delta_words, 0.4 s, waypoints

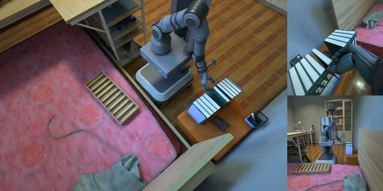R 383 868 426, 79 52 -32, -51 27 -82, 28, tips 13 19 105, 17 59 106, 3 60 106. Base. Camera 1135, -7 92 40, 100 8 0

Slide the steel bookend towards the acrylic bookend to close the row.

R left 4 up 30 away 10 ccw 1 close 1t500500500i501500500m500499499
